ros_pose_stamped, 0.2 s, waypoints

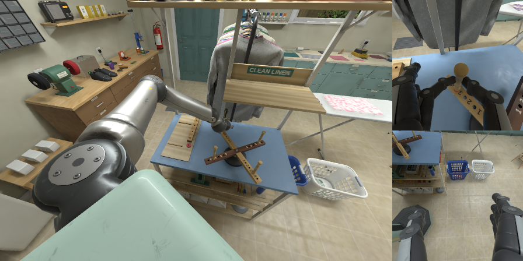R 308 -574 1181, 63 27 -73, 49 -86 11, 126, tips 0 -75 145, 23 74 147, 0 74 147, -23 74 147. L 724 337 1010, 75 20 -62, 25 -97 -1, 8, tips 0 16 144, 23 -78 145, 0 -10 146, -23 -84 143. Base. Head 42 46. Camera 113 52 1614, 52 47 -72, 67 -74 0
right_pose: {position: {x: 0.3082, y: -0.5741, z: 1.1807}, orientation: {x: -0.894, y: -0.258, z: -0.363, w: 0.044}}
right_gripper: {position: 0.1261}
right_thumb: {thumb_x: 0.0000, thumb_y: -0.0753, thumb_z: 0.1451}
right_index: {index_x: 0.0230, index_y: 0.0736, index_z: 0.1467}
right_middle: {middle_x: 0.0000, middle_y: 0.0736, middle_z: 0.1467}
right_ring: {ring_x: -0.0230, ring_y: 0.0736, ring_z: 0.1467}
left_pose: {position: {x: 0.7236, y: 0.3370, z: 1.0102}, orientation: {x: -0.895, y: -0.109, z: -0.429, w: 0.060}}
left_gripper: {position: 0.0079}
left_thumb: {thumb_x: 0.0000, thumb_y: 0.0161, thumb_z: 0.1442}
left_index: {index_x: 0.0230, index_y: -0.0777, index_z: 0.1453}
left_middle: {middle_x: 0.0000, middle_y: -0.0095, middle_z: 0.1459}
left_ring: {ring_x: -0.0230, ring_y: -0.0844, ring_z: 0.1429}
base: {forward: 0.0000, left: 0.0000, turn_left: 0.000}
head: {pan: 0.733, tilt: 0.799}

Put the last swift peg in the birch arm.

right_pose: {position: {x: 0.3081, y: -0.5739, z: 1.1808}, orientation: {x: -0.894, y: -0.258, z: -0.363, w: 0.044}}
left_pose: {position: {x: 0.7237, y: 0.3377, z: 1.0053}, orientation: {x: -0.895, y: -0.109, z: -0.429, w: 0.060}}
left_gripper: {position: 0.0000}
left_thumb: {thumb_x: 0.0000, thumb_y: 0.0008, thumb_z: 0.1377}
left_index: {index_x: 0.0230, index_y: -0.0776, index_z: 0.1453}
left_middle: {middle_x: 0.0000, middle_y: 0.0118, middle_z: 0.1346}
left_ring: {ring_x: -0.0230, ring_y: -0.0887, ring_z: 0.1399}
head: {pan: 0.732, tilt: 0.800}
